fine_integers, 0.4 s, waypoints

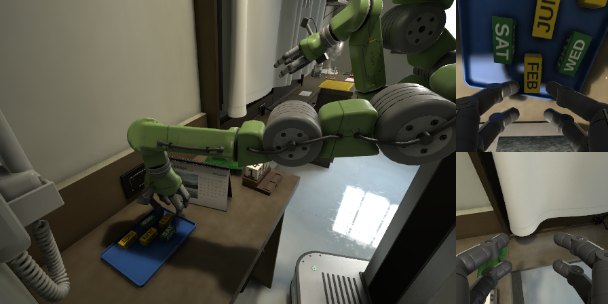R 381 -279 358, 68 -39 -62, -50 -86 0, 50, tips 19 -33 146, 18 33 146, -18 33 146, -18 -33 147. L 670 124 33, -2 -12 -99, 99 -16 0, 30, tips 18 23 147, 18 -23 147, -18 -23 146, -18 23 146. Camera 413 555 505, 17 -84 -51, -98 -20 0
38055,-27913,35810,25491,-6866,12361,5040,1851,-3323,14648,1842,3317,14647,-1842,3332,14649,-1842,-3327,14697,67034,12443,3277,23307,19776,-1464,2964,1846,2288,14670,1842,-2277,14655,-1842,-2292,14635,-1842,2271,14641

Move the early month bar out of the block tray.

38048,-27921,35799,25490,-6867,12369,5034,1851,-3400,14656,1842,3310,14653,-1842,3331,14614,-1842,-3419,14612,67064,12422,2704,23226,19709,-1512,2964,1846,2291,14644,1842,-2345,14650,-1842,-2278,14630,-1842,2339,14637
